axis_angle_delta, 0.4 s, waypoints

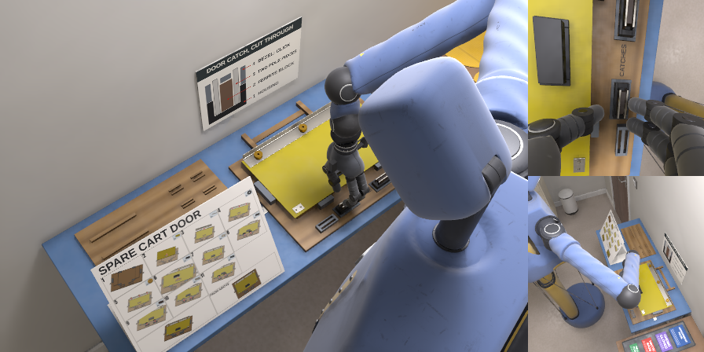R 397 -445 61, -13 3 -99, -96 24 13, 31, tips 0 -28 176, 15 26 178, -15 26 178. Base. Camera 16 407 1402, 36 -46 -81, -79 -62 1

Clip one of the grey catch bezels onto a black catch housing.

position: -0.4 6.1 -0.8; rotation: -0.28 -0.96 -0.08 7.5; gripper: 3.2; thumb: 0.0 0.0 0.0; index: 0.0 0.0 0.0; middle: 0.0 0.0 0.0
base: 0.0 0.0 0.1
